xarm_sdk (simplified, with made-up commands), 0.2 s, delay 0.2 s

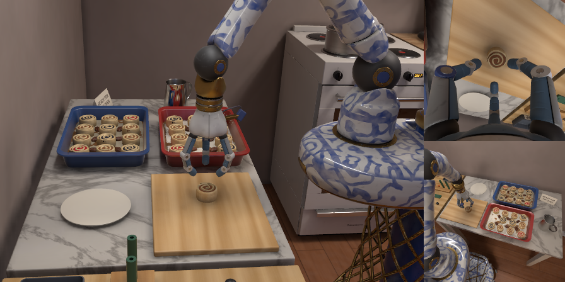R 474 70 95, -1 -1 -100, 9 100 -1, 54, tips 0 -35 146, 30 18 147, -30 17 147. Base. Camera 626 1088 631, -14 -90 -41, -99 14 5
arm.set_servo_cartesian([473.6, 70.1, 95.2, -179.3, -0.3, 174.8])
arm.set_gripper_position(321)
arm.move_thumb(0.0, -34.9, 146.5)
arm.move_index(30.2, 17.6, 146.6)
arm.move_middle(-30.2, 17.2, 146.6)
base.move(0.0, 0.0, 0.0)

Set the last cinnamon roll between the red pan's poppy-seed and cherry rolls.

arm.set_servo_cartesian([473.8, 78.4, 84.9, -179.8, -0.2, 176.8])
arm.move_thumb(0.0, -34.6, 146.3)
arm.move_index(30.4, 17.5, 146.5)
arm.move_middle(-30.5, 17.3, 146.7)
base.move(0.2, 0.0, 0.0)
